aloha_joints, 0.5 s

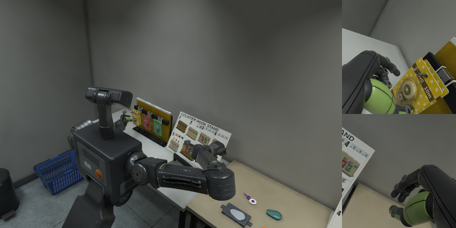R joints -16 109 9 137 -157 54 -84, 471 -324 1057, 49 -6 -87, 86 -11 50, 11, tips 15 34 124, 24 60 126, 6 60 125, -10 40 66, -21 39 60. L joints 12 48 -17 97 -19 -55 152, 585 474 918, 94 -5 -33, -6 -100 0, 39, tips 15 -10 124, 15 -84 126, 6 -44 73, -10 -41 62, -21 -40 57. Torso joints 409. Base. Camera -482 -736 1829, 70 54 -47, 63 -77 5
[0.213, 0.839, -0.296, 1.701, -0.329, -0.965, 2.649, 0.40, 0.015, -0.010, 0.124, 0.015, -0.084, 0.126, 0.006, -0.044, 0.073, -0.010, -0.041, 0.062, -0.021, -0.040, 0.057, -0.276, 1.903, 0.165, 2.397, -2.735, 0.934, -1.463, 0.12, 0.015, 0.034, 0.124, 0.024, 0.060, 0.126, 0.006, 0.060, 0.125, -0.010, 0.040, 0.066, -0.021, 0.039, 0.060, 0.409, 0.000, 0.000, 0.000]

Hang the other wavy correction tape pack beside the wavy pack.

[0.097, 0.828, -0.183, 1.789, -0.330, -0.968, 2.608, 0.40, 0.015, -0.011, 0.124, 0.015, -0.084, 0.126, 0.006, -0.044, 0.074, -0.010, -0.041, 0.065, -0.021, -0.040, 0.059, -0.275, 1.904, 0.165, 2.397, -2.734, 0.934, -1.463, 0.12, 0.015, 0.034, 0.124, 0.024, 0.061, 0.126, 0.006, 0.060, 0.125, -0.010, 0.040, 0.066, -0.021, 0.039, 0.059, 0.409, 0.000, 0.000, 0.000]
